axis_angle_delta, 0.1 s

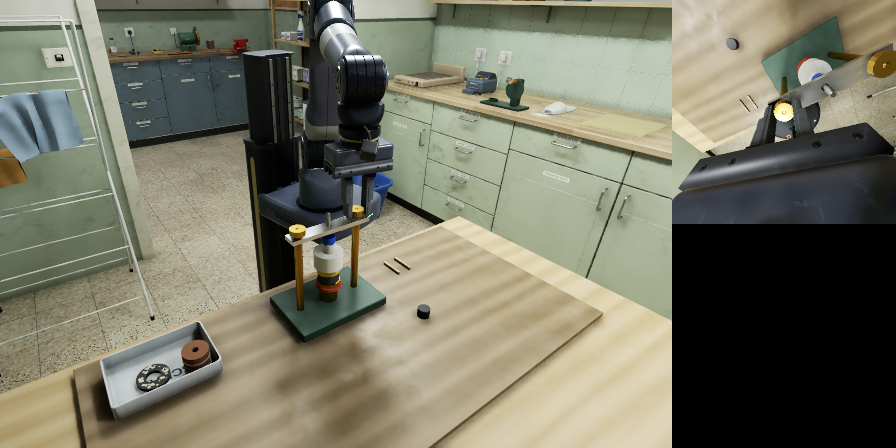R 429 -288 1028, 0 0 -100, -40 -92 0, 25. Base. Camera 849 -804 1360, -59 65 -48, 73 68 1

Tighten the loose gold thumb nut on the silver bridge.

position: 0.0 0.0 0.0; rotation: 0.00 0.00 1.00 15.7; gripper: 3.7
base: 0.0 0.0 0.0
